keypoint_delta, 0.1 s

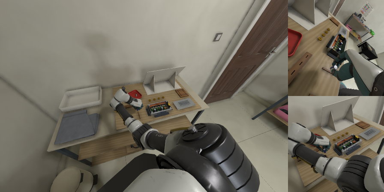R -57 656 499, -1 100 0, 97 1 24, 9, tips 15 35 124, 24 60 125, 6 59 124, -10 43 56, -22 42 51. Base. Head -39 45. Camera 760, 0 71 70, 100 0 0

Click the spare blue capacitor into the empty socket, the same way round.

R540495508516500493490499505t502516494i498490496m500494497r500500500l501499501 B500500500
